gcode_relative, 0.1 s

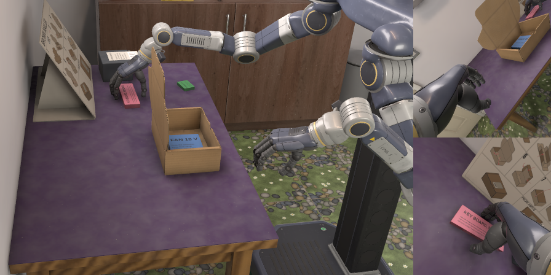R 672 -351 16, 0 0 -100, 100 7 0, 79, tips 15 0 124, 21 94 126, 4 94 125, -13 95 122, -27 95 107. L 398 332 155, 24 -11 -97, -88 41 -26, 40, tips 15 -19 124, 21 -74 125, 4 -75 125, -13 -75 122, -27 -77 109. Base. Camera 834 1360 876, -22 -83 -51, -97 21 7

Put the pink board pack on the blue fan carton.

T1 G91 G1 X0.0 Y0.0 Z0.0 A0.0 B0.0 C0.0 S68.4
T2 G91 G1 X0.0 Y0.0 Z0.0 A0.0 B0.0 C0.0 S40.4
